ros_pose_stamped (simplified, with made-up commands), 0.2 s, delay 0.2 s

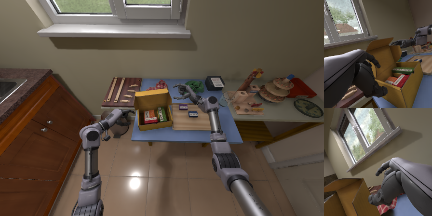R 725 -147 201, 20 96 -21, 90 -9 42, 38, tips 15 10 124, 24 83 125, 5 44 74, -11 40 66, -27 37 59. L 593 149 145, 28 -61 -74, -70 40 -59, 38, tips 15 -10 124, 24 -83 126, 5 -43 74, -11 -40 65, -27 -37 59. Base. Head -6 54. Camera 233 -7 718, 58 -6 -81, -11 -99 0
right_pose: {position: {x: 0.7253, y: -0.1474, z: 0.2006}, orientation: {x: -0.481, y: -0.613, z: -0.561, w: 0.280}}
right_gripper: {position: 0.0384}
right_thumb: {thumb_x: 0.0152, thumb_y: 0.0099, thumb_z: 0.1241}
right_index: {index_x: 0.0237, index_y: 0.0827, index_z: 0.1254}
right_middle: {middle_x: 0.0050, middle_y: 0.0438, middle_z: 0.0741}
right_ring: {ring_x: -0.0113, ring_y: 0.0399, ring_z: 0.0657}
right_little: {little_x: -0.0270, little_y: 0.0375, little_z: 0.0591}
left_pose: {position: {x: 0.5929, y: 0.1492, z: 0.1450}, orientation: {x: 0.416, y: -0.835, z: 0.359, w: 0.013}}
left_gripper: {position: 0.0379}
left_thumb: {thumb_x: 0.0147, thumb_y: -0.0101, thumb_z: 0.1243}
left_index: {index_x: 0.0237, index_y: -0.0826, index_z: 0.1257}
left_middle: {middle_x: 0.0050, middle_y: -0.0434, middle_z: 0.0739}
left_ring: {ring_x: -0.0113, ring_y: -0.0396, ring_z: 0.0654}
left_little: {little_x: -0.0270, little_y: -0.0374, little_z: 0.0593}
base: {forward: 0.0000, left: 0.0000, turn_left: 0.000}
head: {pan: -0.106, tilt: 0.943}

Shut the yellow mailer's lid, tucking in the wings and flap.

right_pose: {position: {x: 0.7248, y: -0.1477, z: 0.2000}, orientation: {x: -0.482, y: -0.613, z: -0.560, w: 0.279}}
right_gripper: {position: 0.0387}
right_thumb: {thumb_x: 0.0151, thumb_y: 0.0098, thumb_z: 0.1241}
right_index: {index_x: 0.0238, index_y: 0.0828, index_z: 0.1253}
right_middle: {middle_x: 0.0050, middle_y: 0.0437, middle_z: 0.0734}
right_ring: {ring_x: -0.0115, ring_y: 0.0402, ring_z: 0.0658}
right_little: {little_x: -0.0275, little_y: 0.0382, little_z: 0.0588}
left_pose: {position: {x: 0.6453, y: 0.1622, z: 0.1702}, orientation: {x: 0.480, y: -0.713, z: 0.489, w: 0.148}}
left_gripper: {position: 0.0383}
left_thumb: {thumb_x: 0.0148, thumb_y: -0.0102, thumb_z: 0.1243}
left_index: {index_x: 0.0239, index_y: -0.0829, index_z: 0.1257}
left_middle: {middle_x: 0.0050, middle_y: -0.0435, middle_z: 0.0733}
left_ring: {ring_x: -0.0113, ring_y: -0.0397, ring_z: 0.0662}
left_little: {little_x: -0.0270, little_y: -0.0374, little_z: 0.0597}
base: {forward: 0.0000, left: 0.0001, turn_left: 0.000}
